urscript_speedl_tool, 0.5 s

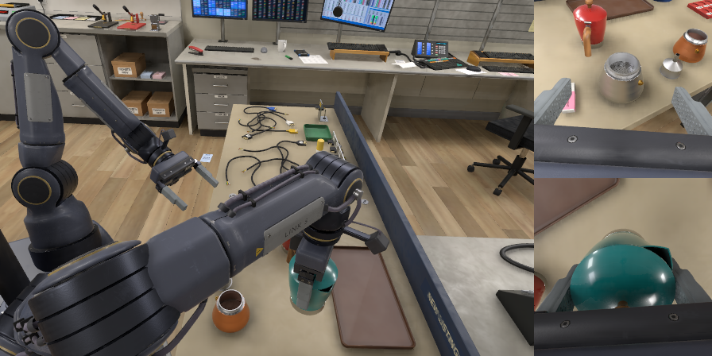R 102 483 379, -1 100 0, -39 -1 -92, 85. L -154 518 674, 76 43 -48, -53 0 -84, 110. Base. Camera 638, 3 56 82, 100 -5 0

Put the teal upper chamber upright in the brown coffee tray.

speedl(in_tool([0.164, -0.133, 0.069, 0.00, 0.00, 0.12]), a=5) # right
rq_move(81) # right
speedl(in_tool([0.000, 0.000, 0.000, 0.00, 0.00, 0.00]), a=5) # left
rq_move(0) # left
set_base([0.000, 0.000, 0.000])
